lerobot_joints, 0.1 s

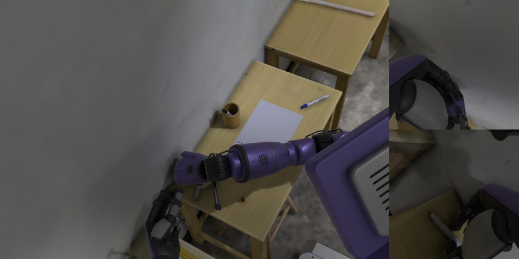R joints 42 9 -47 94 4 -93 18, 799 -112 709, 1 -36 -93, 94 32 -11, 13, tips 29 54 196, 30 110 198, 11 76 129, -17 70 116, -37 69 104. L joints 24 27 -25 105 80 -43 92, 772 58 943, 6 -96 26, -71 14 69, 36, tips 26 -51 218, 41 -113 220, 11 -113 220, -17 -71 116, -38 -69 104. Torso joints 410. Camera 194 469 2432, 37 -38 -85, -85 -51 -14
{"right_j1.pos": 42.1, "right_j2.pos": 9.3, "right_j3.pos": -46.6, "right_j4.pos": 94.3, "right_j5.pos": 4.3, "right_j6.pos": -92.7, "right_j7.pos": 18.3, "right_grip.pos": 8, "right_thumb_x.pos": 29.0, "right_thumb_y.pos": 54.2, "right_thumb_z.pos": 195.6, "right_index_x.pos": 29.8, "right_index_y.pos": 110.0, "right_index_z.pos": 198.1, "right_middle_x.pos": 11.1, "right_middle_y.pos": 76.1, "right_middle_z.pos": 129.5, "right_ring_x.pos": -16.9, "right_ring_y.pos": 70.2, "right_ring_z.pos": 115.6, "right_little_x.pos": -37.0, "right_little_y.pos": 68.5, "right_little_z.pos": 104.2, "left_j1.pos": 24.0, "left_j2.pos": 27.4, "left_j3.pos": -25.1, "left_j4.pos": 104.9, "left_j5.pos": 80.5, "left_j6.pos": -43.4, "left_j7.pos": 92.4, "left_grip.pos": 22, "left_thumb_x.pos": 26.1, "left_thumb_y.pos": -50.9, "left_thumb_z.pos": 217.5, "left_index_x.pos": 41.0, "left_index_y.pos": -113.2, "left_index_z.pos": 219.8, "left_middle_x.pos": 11.0, "left_middle_y.pos": -113.3, "left_middle_z.pos": 219.6, "left_ring_x.pos": -17.2, "left_ring_y.pos": -70.6, "left_ring_z.pos": 115.5, "left_little_x.pos": -37.7, "left_little_y.pos": -68.7, "left_little_z.pos": 104.0, "t1.pos": 410.2}

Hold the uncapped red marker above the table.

{"right_j1.pos": 42.0, "right_j2.pos": 9.3, "right_j3.pos": -46.7, "right_j4.pos": 94.3, "right_j5.pos": 4.4, "right_j6.pos": -92.7, "right_j7.pos": 18.3, "right_grip.pos": 4, "right_thumb_x.pos": 29.1, "right_thumb_y.pos": 57.8, "right_thumb_z.pos": 195.5, "right_index_x.pos": 29.8, "right_index_y.pos": 105.4, "right_index_z.pos": 197.9, "right_middle_x.pos": 11.0, "right_middle_y.pos": 76.5, "right_middle_z.pos": 129.8, "right_ring_x.pos": -16.9, "right_ring_y.pos": 70.2, "right_ring_z.pos": 115.5, "right_little_x.pos": -36.5, "right_little_y.pos": 68.5, "right_little_z.pos": 104.3, "left_j1.pos": 24.0, "left_j2.pos": 27.4, "left_j3.pos": -25.0, "left_j4.pos": 105.0, "left_j5.pos": 80.5, "left_j6.pos": -43.4, "left_j7.pos": 92.4, "left_grip.pos": 22, "left_thumb_x.pos": 25.8, "left_thumb_y.pos": -50.8, "left_thumb_z.pos": 217.7, "left_index_x.pos": 41.0, "left_index_y.pos": -113.4, "left_index_z.pos": 219.8, "left_middle_x.pos": 11.0, "left_middle_y.pos": -113.6, "left_middle_z.pos": 219.7, "left_ring_x.pos": -17.2, "left_ring_y.pos": -70.7, "left_ring_z.pos": 115.8, "left_little_x.pos": -37.4, "left_little_y.pos": -68.8, "left_little_z.pos": 104.0, "t1.pos": 410.2}
